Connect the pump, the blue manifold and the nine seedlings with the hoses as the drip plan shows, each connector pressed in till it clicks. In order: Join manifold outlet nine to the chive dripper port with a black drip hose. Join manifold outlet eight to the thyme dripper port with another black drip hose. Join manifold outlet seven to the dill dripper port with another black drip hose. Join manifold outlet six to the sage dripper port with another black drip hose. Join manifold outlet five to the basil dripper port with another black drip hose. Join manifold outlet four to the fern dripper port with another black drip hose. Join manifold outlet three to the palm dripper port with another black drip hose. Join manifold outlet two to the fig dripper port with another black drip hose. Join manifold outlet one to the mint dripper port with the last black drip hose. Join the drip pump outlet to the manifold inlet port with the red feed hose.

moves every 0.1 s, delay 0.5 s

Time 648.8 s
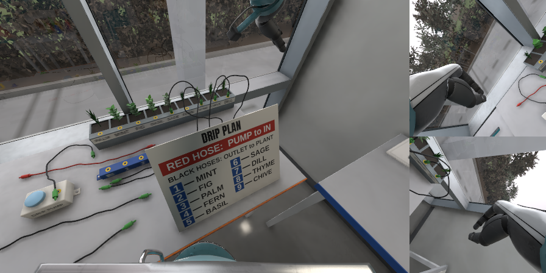C551 R553538364571571499501500600004t515533625i515560626m506543574e572496290 L354525309471595492533502406000t515462625i517447626m506457574e366533246 E500550

Lt500496499m501500497
Lm500500497
R500501500t500499500i500501500 L500501500i501504499
R496507499t500496500i500504500 L504510503502502502500t500499499i500499500m499500500
R492514497501500500500e495502501 L510523507503503503500t500506500i499492501m500500503
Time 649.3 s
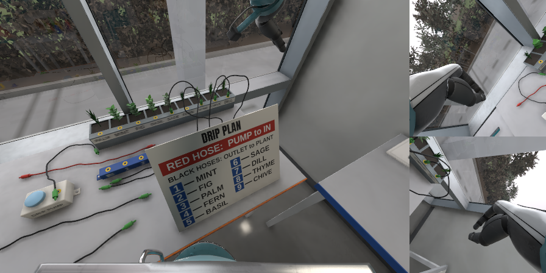C551 R553538364571571499501500600004t515533625i515560626m506543574e572496290 L354525309471595492533502406000t515460624i517449625m506456572e366533246 E500550

R488520496e495506503 L514534511504504504500t500511500i498486500m500500505
R486524496e497513508 L516539513504505505500i498483501m500500505
R486525496500500501500e498515510 L517539512504505505500i499490499m500500503
R488523496 L516535510504504503500e498501479
R492514497 L510523506503503501500
